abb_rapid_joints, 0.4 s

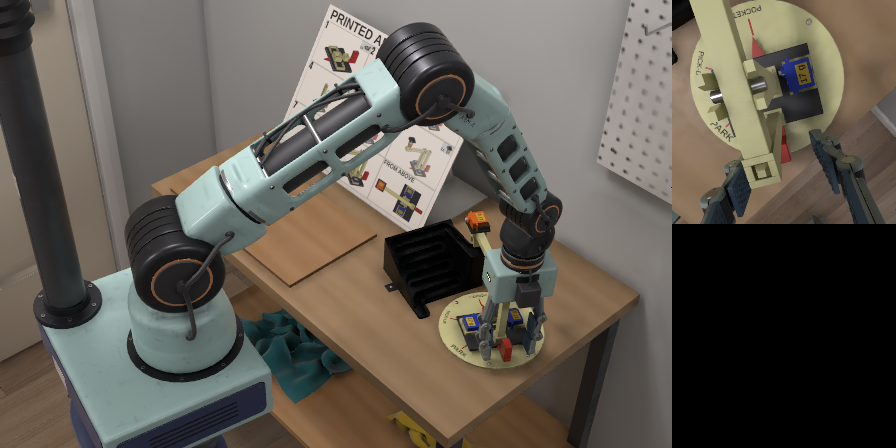R joints 14 53 9 98 -14 31 114, 537 -61 45, 0 0 -100, 94 -34 0, 61. Torso joints 425. Base. Camera -257 -858 1211, 39 66 -64, 86 -51 0
MoveAbsJ [13.8,52.9,9.1,97.6,-14.3,30.7,114.0], vmax, fine, tool0;
g_MoveTo 60.6;
Set_torso [424.5];
Set_base [0.0,0.0,0.0];

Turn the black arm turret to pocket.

MoveAbsJ [14.4,51.0,9.4,98.5,-13.9,31.7,113.3], vmax, fine, tool0;
Set_base [0.0,0.1,0.0];
